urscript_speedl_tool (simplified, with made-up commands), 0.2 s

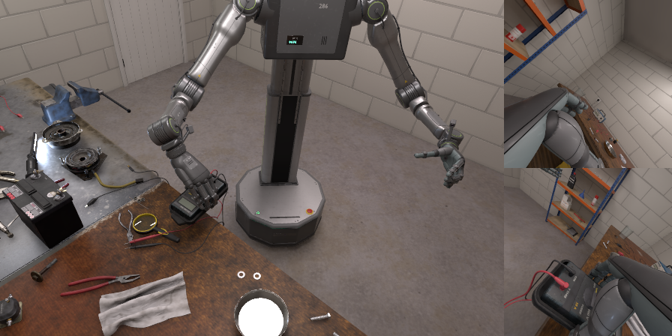R -143 832 801, 0 100 1, 81 1 -59, 100, tips 17 -1 148, 25 116 149, 5 117 150, -15 115 145, -32 109 129. L 665 762 899, -92 1 -40, -40 11 91, 114, tips 18 13 147, 25 -124 148, 5 -124 149, -15 -125 145, -33 -123 122. Camera 1843, 3 66 75, 100 -4 0

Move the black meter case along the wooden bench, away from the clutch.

right: speedl(in_tool([-0.020, 0.205, -0.010, 0.00, 0.01, 0.45]), a=5)
right: rq_move(65)
right: set_thumb([0.000, 0.000, 0.000])
right: set_index([0.000, 0.000, 0.000])
right: set_middle([0.000, 0.000, 0.000])
right: set_ring([0.000, 0.000, 0.000])
right: set_little([0.000, 0.000, 0.000])
left: speedl(in_tool([0.000, 0.000, 0.000, 0.00, 0.00, 0.00]), a=5)
left: rq_move(0)
left: set_thumb([0.000, 0.000, 0.000])
left: set_index([0.000, 0.000, 0.000])
left: set_middle([0.000, 0.000, 0.000])
left: set_ring([0.000, 0.000, 0.000])
left: set_little([0.000, 0.000, 0.000])
